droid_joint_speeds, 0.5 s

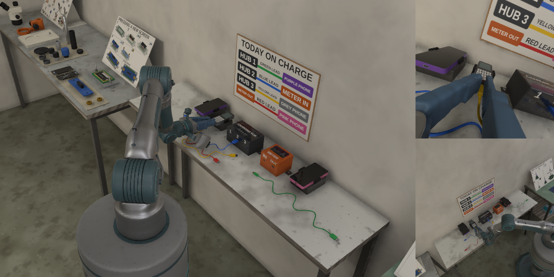R joints -64 69 90 -126 66 -20, 509 575 903, 95 26 -19, 28 -96 6, 8. Torso joints 255. Base. Camera -144 -932 2024, 31 74 -59, 93 -38 1

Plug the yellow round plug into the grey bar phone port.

[0.00, -0.01, 0.03, -0.01, 0.02, 0.03, 0.75, 0.000, 0.000, 0.000, 0.000]
